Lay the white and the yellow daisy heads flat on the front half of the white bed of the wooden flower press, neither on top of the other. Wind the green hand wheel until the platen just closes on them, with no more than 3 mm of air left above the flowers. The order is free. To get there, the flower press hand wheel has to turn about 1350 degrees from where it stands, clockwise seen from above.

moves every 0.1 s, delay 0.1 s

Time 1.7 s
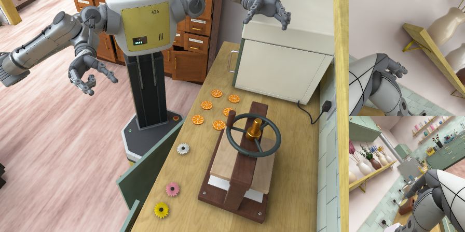C549 R452613372576523439441486421045t512509634i516592636m507547580r489544572e348637426 L577599437470509405406511531104t509510633i525388635m506387635r489387631e577557566

R517544477508496506500t500502500i500497500
R516545479508496505500t501513499i501487499m500500497r500500498
R516545480507497505500t500500499i500501500m500501500r500499500
R516545481507497505500t500498500m500500501
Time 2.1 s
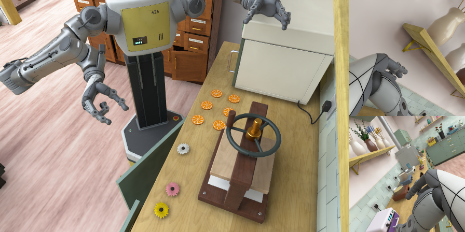C549 R459633362577536447447491416033t513516634i517583635m507547579r489544570e353645423 L577599437470509405406511531104t509510633i525388635m506387635r489387631e577557566

R516546482506497505500i499507500r500500501
R516547482506497505500
R516547482506497505500
R516546482506498505500
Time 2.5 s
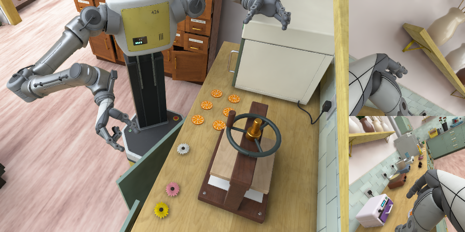C549 R466653354576546454451495413042t512511634i516591635m507547580r489544571e359653421 L577599437470509405406511531104t509510633i525388635m506387635r489387631e577557566

R516547483506498505500
R516547483506498505500
R516547483505498505500
R516546483505498505500
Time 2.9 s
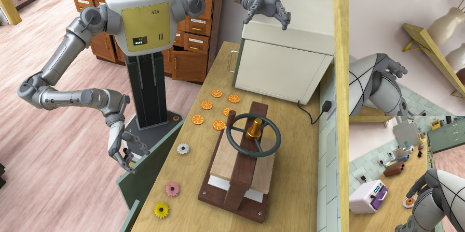C549 R473674346574555462454499411042t512511634i516591635m507547580r489544572e366659419 L577599437470509405406511531104t509510633i525388635m506387635r489387631e577557566

R516547484505498505500
R516547484504499505500
R515545485503499504500e527519497
R514540486503499504500
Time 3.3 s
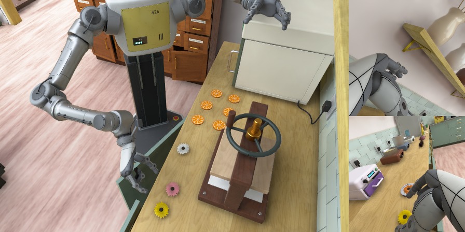C549 R480694339570563467457502410042t512511634i516591635m507547580r489544572e376666417 L577599437470509405406511531104t509510633i525388635m506387635r489387631e577557566

R511533490502499503500
R507522493501500502500
R503512497
R501503499500500501500 L499499502
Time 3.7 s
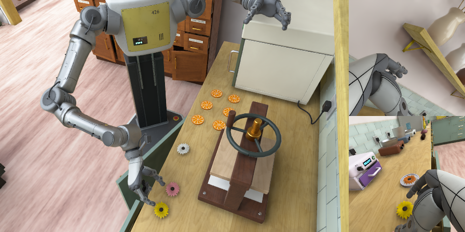C549 R485707335568567470458503409042t512511634i516591635m507547580r489544572e384671416 L577599437470509405406511531104t509510633i525388635m506387635r489387631e577557566

hold
hold
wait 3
R499498502
hold
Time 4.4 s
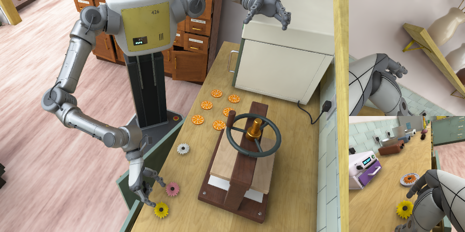C549 R485708335568567470458503409042t512511634i516591635m507547580r489544572e385671416 L577599437470509405406511531104t509510633i525388635m506387635r489387631e577557566

hold
hold
R499503495
R500507489
R500511483
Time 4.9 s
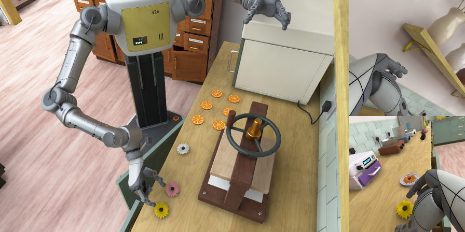C549 R485708334568567470458503409042t512511634i516591635m507547580r489544572e385671416 L577599437470509405406511531104t509510633i525388635m506387635r489387631e577557566

R500513480
R500515484499500499500
R500515491
R499513496
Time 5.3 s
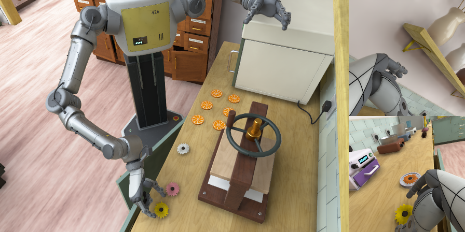C549 R485714327568567470458503409042t512511634i516591635m507547580r489544572e390672414 L577599437470509405406511531104t509510633i525388635m506387635r489387631e577557566

R499509500
R499505501
hold
hold
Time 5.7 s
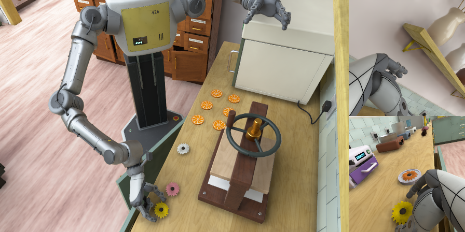C549 R485718325568566470458502409042t512511634i516591635m507547580r489544572e391674415 L577599437470509405406511531104t509510633i525388635m506387635r489387631e577557566

hold
R499499501
R499500501
hold
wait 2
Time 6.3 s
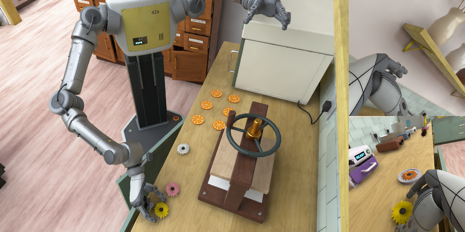C549 R485719325568566470458502409042t512511634i516591635m507547580r489544572e391674415 L577599437470509405406511531104t509510633i525388635m506387635r489387631e577557566

R499500501
R499501501
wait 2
R500501500t500504500i500497500
Rt501505500i500495500
Ri500495500
R500501500t500503500i500495500
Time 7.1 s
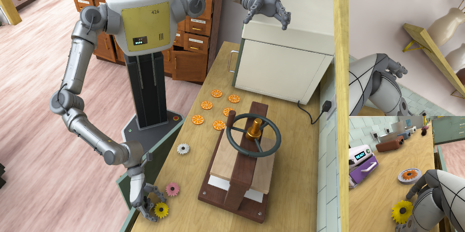C549 R485719325569566470458503409038t512513634i516587635m507547580r489544572e392674415 L577599437470509405406511531104t509510633i525388635m506387635r489387631e577557566

R501501500i500495500
R501501500i500495500
R501501500t500502500i500495500
R501501500t500503500i500495500
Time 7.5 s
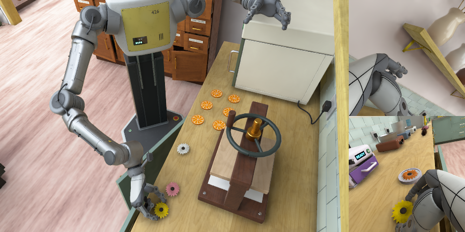C549 R486719325569566470458503409034t513514634i516581635m507547580r489544572e392674415 L577599437470509405406511531104t509510633i525388635m506387635r489387631e577557566

R501501500i500495500
R501501500t501504500i500494500
R501501500t500503500i500497500
Rt500507499i501494498m500500497r500500497
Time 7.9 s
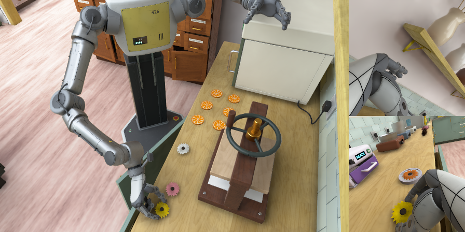C549 R486719325569566470458503409031t513515634i516577636m507547580r489544572e392674415 L577599437470509405406511531104t509510633i525388635m506387635r489387631e577557566

Rt500507499
Rt501509499i501493499m500500496r500500497
R500499501t500508500m500500497r500500497
R501493501m500500497r500500497
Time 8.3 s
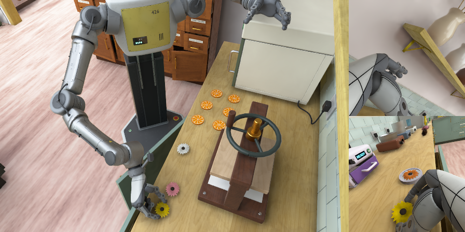C549 R486719325569566470458503409030t513516634i517576635m507547576r489544568e393674415 L577599437470509405406511531104t509510633i525388635m506387635r489387631e577557566

R504484503i500494499m500500497r500500497
R513477512t500508499m500500497r500501497
R522475521
R530476526500499500500t500507499m500501498r500501498
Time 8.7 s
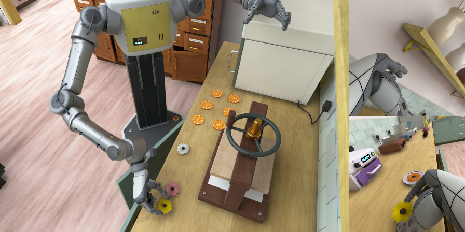C549 R490713328568566470458502409028t513517634i516576635m507547573r489544564e393672414 L577599437470509405406511531104t509510633i525388635m506387635r489387631e577557566

R534479528500498500500
R536485529
R535490529500499500500
R534495529
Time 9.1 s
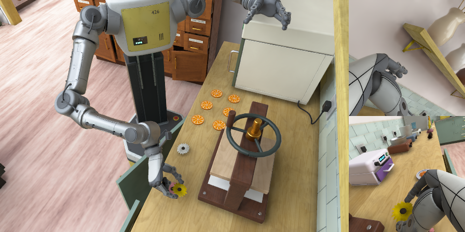C549 R505705340569566471459502409027t513518634i516575635m507548571r489545563e398672413 L577599437470509405406511531104t509510633i525388635m506387635r489387631e577557566

R533498529500499500500e524498497
R533500529500498500500e524487492
R533500528t500507499i501492498e525481490
R532499527e528481491
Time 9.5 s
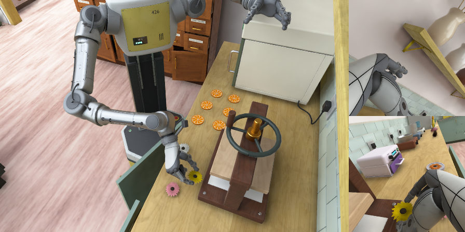C549 R519705352569566472461502408027t513519634i516575635m507548571r489545563e408670411 L577599437470509405406511531104t509510633i525388635m506387635r489387631e577557566

R532500527501499500500t500507499e530483494
R532501520t500507499i501493499e532487497
R531503512t500507499e534489499
R527505503500499501500t500507499e531493501
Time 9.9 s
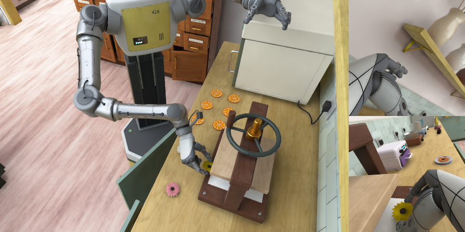C549 R533706361570566473462503408026t513519634i517574635m507548571r489545563e420664409 L578599437470509405406511531104t509510633i525388635m506387635r489387631e577557566

R523505496t500507499e528495503
R517506494t499507500e522498504
R511506495t499506500e517498503
R505504498t499506499
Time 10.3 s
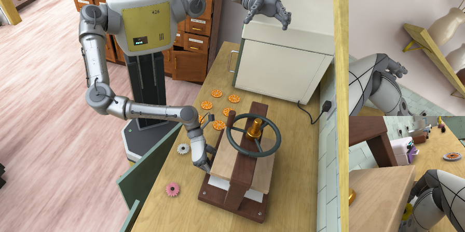C549 R543709360569567474462502407026t513519634i517574635m507548571r489545563e431661410 L578599437470509405406511531104t509510633i525388635m506387635r489387631e577557566

Rt499505499i500496499r500500501
Rt500505499m500500501
Rt499505499m500500502r500500502
Rt499503500i500497500m500500501r500500501
Rt500501500i500499500r500500499
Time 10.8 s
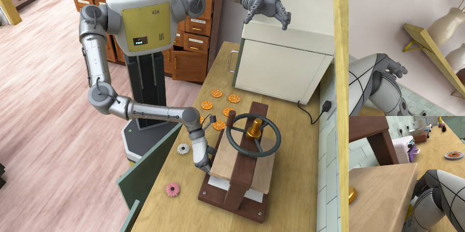C549 R544709359569567473462502407026t513519634i516574635m507548572r489545564e433661410 L577599437470509405406511531104t509510633i525388635m506387635r489387631e577557566

R499498501t500499500i500499500m500500499r500500499e503493498
R499497501i500500499e504489497
Rt500499500i500501500e503490498
R498497501t500499500e503492498
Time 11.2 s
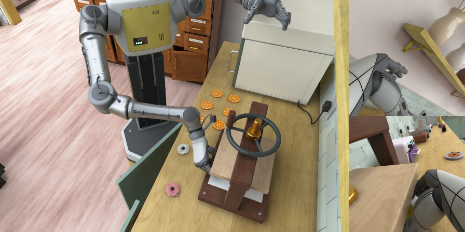C549 R544709359569567473462502407028t513517634i516575635m507548572r489545563e434659409 L578599437470509405406511531104t509510633i525388635m506387635r489387631e577557566

R497497501t499497500i500503500e502492498
R491494504t499495500i500508500m500500502r500499502e495487495
R483490507t499493500i500512500m500499505r500499505e487487493
R475488512t499494500i500511500m500500506r500499506
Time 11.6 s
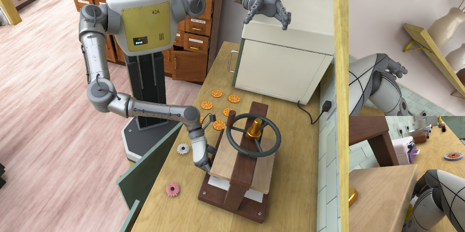C549 R543708360569567473462502407033t513514634i516579635m507548572r489545564e433654408 L578599437470509405406511531104t509510633i525388635m506387635r489387631e577557566

R470488518t499497500m500500505
R467493528500501500500t500501500m500500504r500500503
R467500537
R469504542500501500500
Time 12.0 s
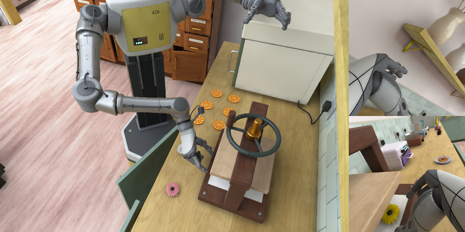C549 R531704367569567473462502408043t512509634i516590635m507547579r489544570e422651405 L577599437470509405406511531104t509510633i525388635m506387635r489387631e577557566

R470506544500502500500t500501500
R469507545e483505501
R469507545501501500500e489494499
R471507541501501500500e496486497
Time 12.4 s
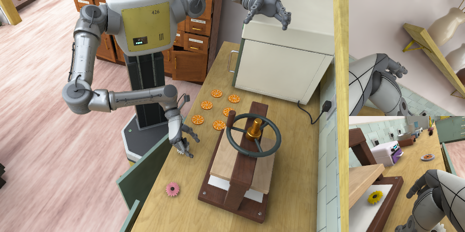C549 R518706385569566471460502409042t512511634i516590635m507547580r489544571e412654405 L578599437470509405406511531104t509510633i525388635m506387635r489387631e577557566

R476506536500502500500e503485496
R482504527e505489497
R488502517e504492498
R493501509
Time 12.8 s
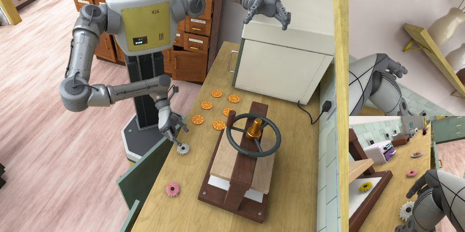C549 R508709399569566470458502409042t512511634i516590635m507547580r489544571e412649404 L577599437470509405406511531104t509510633i525388635m506387635r489387631e577557566

hold
R499499501
hold
R500499500
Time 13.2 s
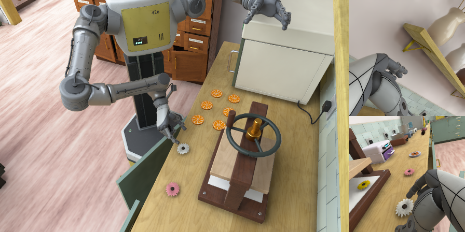C549 R506709401568566470458502409042t512511634i516590635m507547580r489544571e412648404 L577599437470509405406511531104t509510633i525388635m506387635r489387631e577557566

R500503495
R499507488501500500500e499497500
R499511482e499494499
R500513478e500494499
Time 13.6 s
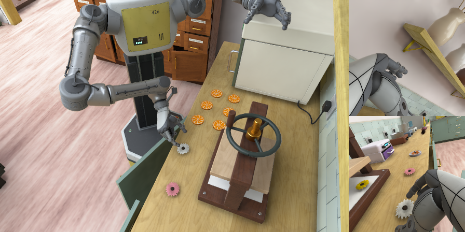C549 R507711398568567470458503409042t512511634i516590635m507547580r489544571e412647403 L578599437470509405406511531104t509510633i525388635m506387635r489387631e577557566

R499516482e504494499
R499516489e509491498
R499513496e512493499
R499509499500500501500e511493499
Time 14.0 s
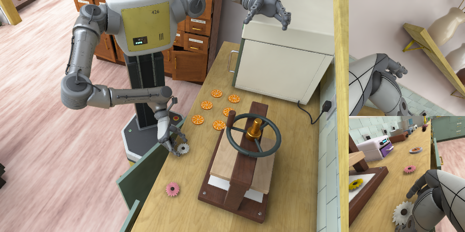C549 R507718391568567470458503409042t512511634i516590635m507547580r489544571e414644403 L577599437470509405406511531104t509510633i525388635m506387635r489387631e577557566

R498505501e507497500
R498504501e504500500
hold
hold
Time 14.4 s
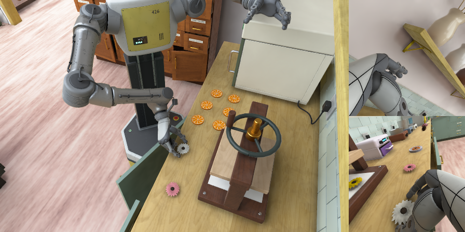C549 R507719391569567471458504409041t512512634i516590635m507547580r489544571e416642403 L577599437470509405406511531104t509510633i525388635m506387635r489387631e577557566

R498502501t500499500
R498501501
Ri500501500
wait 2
R499501501t500501500i500496500
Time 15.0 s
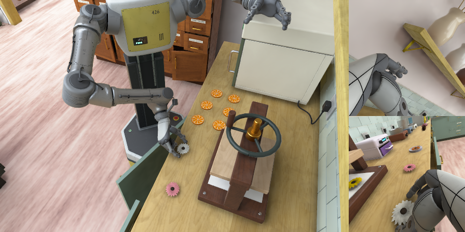C549 R507719391568567471458504409042t512511634i516591635m507547580r489544571e416642403 L577599437470509405406511531104t509510633i525388635m506387635r489387631e577557566

Rt500503500i500495500
R500501500i500495500
Ri500495500
R500501500i500495500
